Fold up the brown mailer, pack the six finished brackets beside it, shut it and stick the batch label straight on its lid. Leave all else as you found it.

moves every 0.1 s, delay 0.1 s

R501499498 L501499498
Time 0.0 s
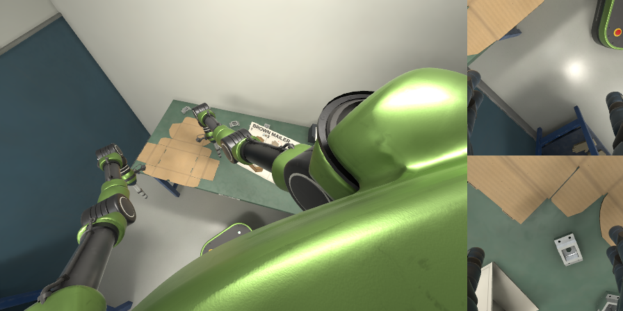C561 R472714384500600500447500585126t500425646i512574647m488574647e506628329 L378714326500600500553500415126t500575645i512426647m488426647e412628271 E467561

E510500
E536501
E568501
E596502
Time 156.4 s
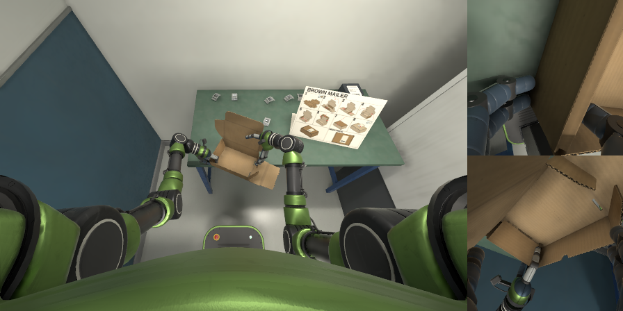C562 R527688358452587509533527410126t500425645i512574647m488574647e555655252 L471721359538593498591463482027t500523645i512481646m488478647e441648282 E500562

R509510489490512516500
R510512491490512516500 Li500499500m500501500
R510515492490512516500 Li500501500m500503500
R511518495490513516500 Lt500498500m500504500
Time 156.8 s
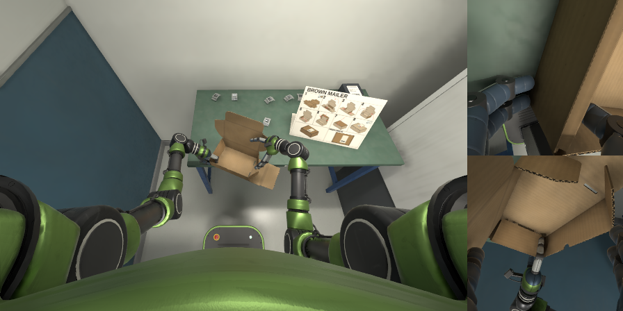C562 R530692355437577507514521403126t500425645i512574647m488574647e555655249 L471721359538593498591463482028t500523645i512480646m488477646e441648282 E500562

R512521498489513515500 Lm500504499
R514525502490513515500 Lm500503499
R517528506490513515500
R522532512491514515500 Lm500501500
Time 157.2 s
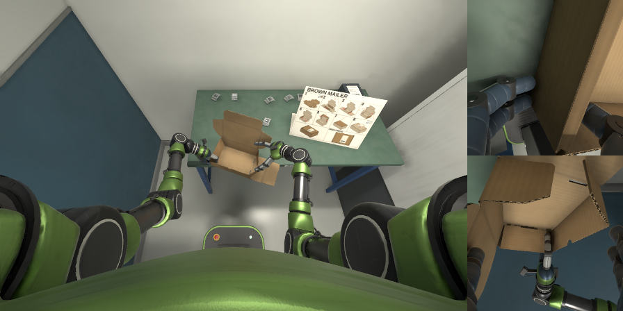C562 R534699355425565509497510401126t500425646i512574647m488574647e556655248 L471721359538593498591463482026t500523646i512481646m488479646e441648282 E500562

R525531516492514513500
R519522512495510509500 Li500499500
R510511506
hold
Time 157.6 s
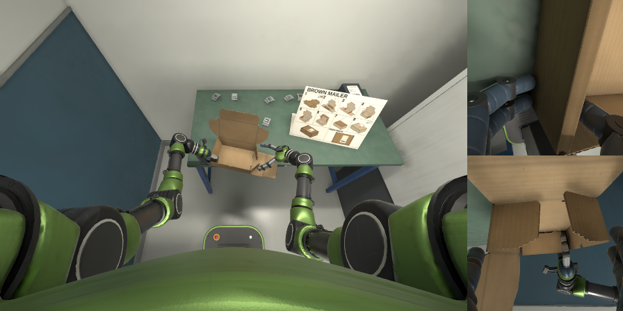C562 R541708359417554515482500402126t500425646i512574647m488574647e558654254 L471721359538593498591463482025t500523646i512481646m488479646e441648282 E500562

Lt500499500
hold
hold
Lm500499500
R500499499
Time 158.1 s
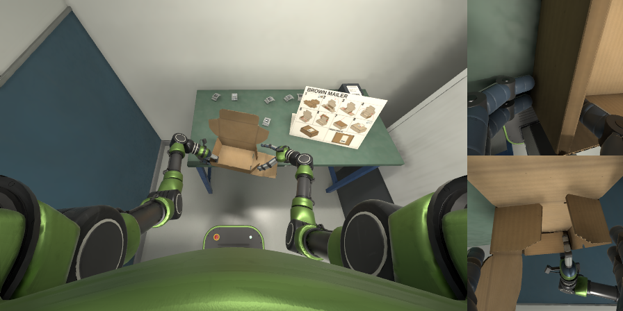C562 R541709360417554516481500402126t500425645i512574647m488574647e558654255 L471721359538593498591463482026t500523646i512480646m488479646e441648282 E500562

R499498498 L499499498
hold
Lm500501500
Lm500501500
hold
